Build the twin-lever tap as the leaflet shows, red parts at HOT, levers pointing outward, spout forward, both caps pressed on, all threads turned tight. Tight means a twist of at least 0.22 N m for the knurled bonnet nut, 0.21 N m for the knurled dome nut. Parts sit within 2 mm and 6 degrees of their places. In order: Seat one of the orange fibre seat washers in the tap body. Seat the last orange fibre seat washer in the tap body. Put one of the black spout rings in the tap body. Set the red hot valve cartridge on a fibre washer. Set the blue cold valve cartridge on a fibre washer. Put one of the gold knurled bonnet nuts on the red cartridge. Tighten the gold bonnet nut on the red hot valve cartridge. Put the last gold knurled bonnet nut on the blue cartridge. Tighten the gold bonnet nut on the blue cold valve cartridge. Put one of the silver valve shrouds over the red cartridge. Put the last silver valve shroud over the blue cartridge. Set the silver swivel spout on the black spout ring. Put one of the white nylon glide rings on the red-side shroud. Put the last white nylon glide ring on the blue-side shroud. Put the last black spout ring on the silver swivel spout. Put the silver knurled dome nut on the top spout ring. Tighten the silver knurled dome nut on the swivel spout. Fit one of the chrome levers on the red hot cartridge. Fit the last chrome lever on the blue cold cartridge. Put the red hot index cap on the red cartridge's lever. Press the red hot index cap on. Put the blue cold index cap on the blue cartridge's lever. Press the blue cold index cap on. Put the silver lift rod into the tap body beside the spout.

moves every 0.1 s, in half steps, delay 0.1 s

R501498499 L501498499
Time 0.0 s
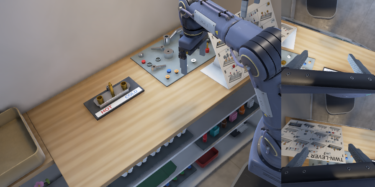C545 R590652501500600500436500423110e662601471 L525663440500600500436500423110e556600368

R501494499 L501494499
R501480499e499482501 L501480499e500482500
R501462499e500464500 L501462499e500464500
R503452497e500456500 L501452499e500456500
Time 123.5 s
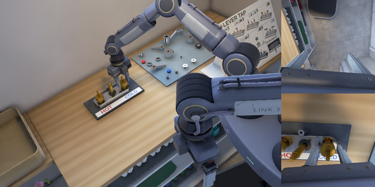C545 R446729495500600500572500570048e511627488 L512649332500600500536500407110e590587324

hold
hold
hold
hold
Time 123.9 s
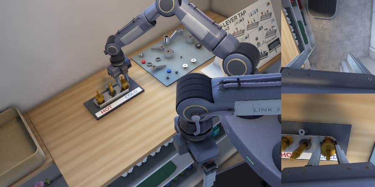C545 R446729494500600500572500570039e511626488 L512650332500600500536500407110e590587324

hold
hold
R503498500500500500490
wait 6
R503498500500546500500
R503498500500592500500
R503498500499610499500
R503498500499610499500
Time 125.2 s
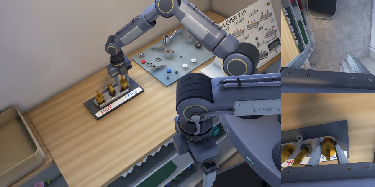C545 R446729494500600500597500524039e510625485 L512650332500600500536500407110e590587324

R503498500500612500500
R503498500500610500500
R503498500500610500500
R503498500500612500500
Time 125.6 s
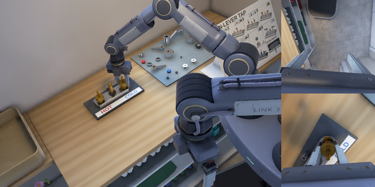C545 R446729494500600500589500454039e507623480 L512650332500600500536500407110e590587324

R503498500500612500500
R503498500500610500500
R503498500500612500500
R503498500500612500500
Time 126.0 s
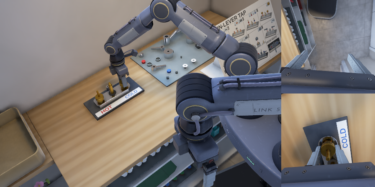C545 R446729495500600500516500401039e505622475 L512649332500600500536500407110e590587324

R504498498500610500500
R504498498500612500500
R504498498499610499500
R504498498500610500500
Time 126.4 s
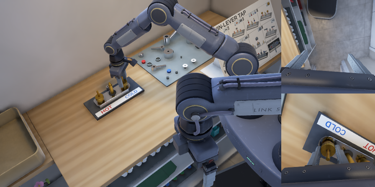C545 R446729495500600500447500415039e502622469 L512650332500600500536500407110e590587324

R504498498500610500500
R504498498500612500500
R504498498500610500500
R504498498500612500500
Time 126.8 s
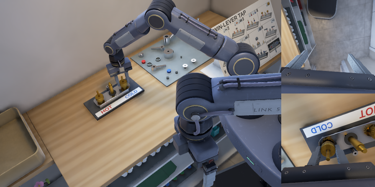C545 R446729495500600500402500481039e500623463 L512650332500600500536500407110e590587324

R503498497500610500500
R503498497500610500500
R501498499500612500500
R501498499500610500500
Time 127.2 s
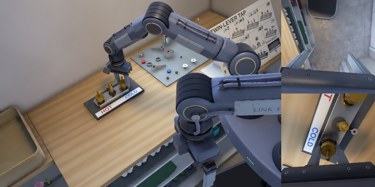C545 R446729495500600500426500568039e497625457 L512649332500600500536500407110e590587324

R501498499500610500500
R501498499500610500500
R501498499500608500500
R501498499500602500500
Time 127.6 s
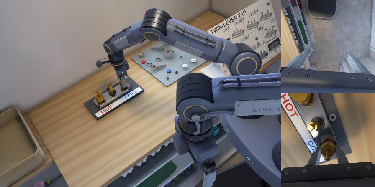C545 R446729495500600500488500599039e495627451 L512649332500600500536500407110e590587324

R501498499500566500500
hold
hold
hold
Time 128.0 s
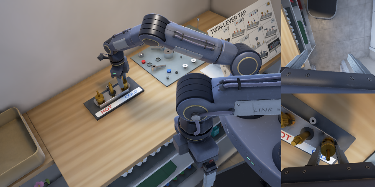C545 R446729495500600500527500596039e494628449 L512649332500600500536500407110e590587324

R503498500500500500510
R503498500500500500509
hold
hold
R503498500500476500500
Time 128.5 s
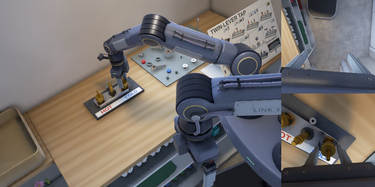C545 R446729495500600500528500596048e494628449 L512650332500600500536500407110e590587324

R503498500500432500500
R503498500501400501500
R501498499500388500500e509490520
R501498499500390500500
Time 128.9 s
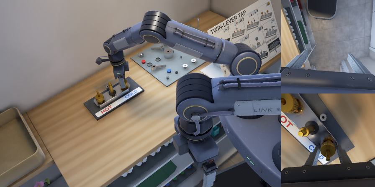C545 R446729495500600500474500597048e496626453 L512649332500600500536500407110e590587324

R503498500500392500500
R503498500500388500500
R503496500500390500500
R501498499500388500500
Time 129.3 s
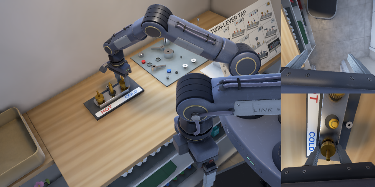C545 R446729495500600500407500538048e498624459 L512649332500600500536500407110e590587324

R501498499500390500500
R501498499500390500500
R503496500500392500500
R504498498500390500500
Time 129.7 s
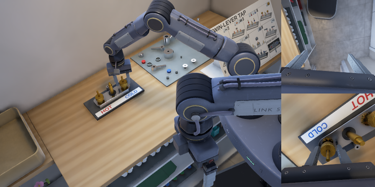C545 R446729495500600501409500458048e501623465 L512650332500600500536500407110e590587324

R504498498500390500500
R501498499500390500500
R501498499500388500500
R503498500500390500500
